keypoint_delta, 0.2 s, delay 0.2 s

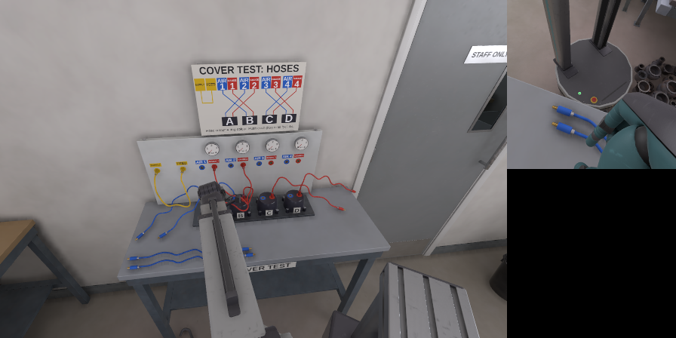R -83 745 607, 29 82 50, -1 53 -85, 8, tips 15 29 122, 15 67 123, 6 37 87, -8 31 78, -19 32 71. Base. Head -64 35. Camera 1696, 0 58 82, 100 0 0

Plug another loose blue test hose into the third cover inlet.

R483529500530512461544494465t500500500i500500500m500500500r500500500l501500500
